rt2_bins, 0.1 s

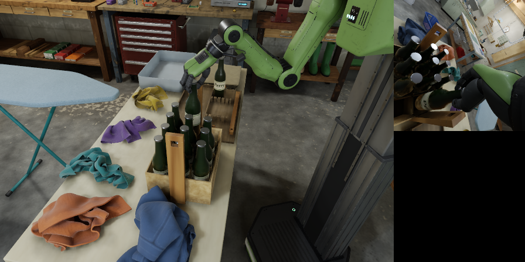R 531 -195 316, 12 -32 -94, 94 35 0, 21, tips 16 28 124, 24 64 125, 7 64 125, -10 43 56. Base. Camera 715 622 773, -19 -77 -61, -97 23 1

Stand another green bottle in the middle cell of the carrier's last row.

0 128 128 123 129 128 128 239 128 128 128 128 128 128 128 128 128 128 128 128 128 128 128
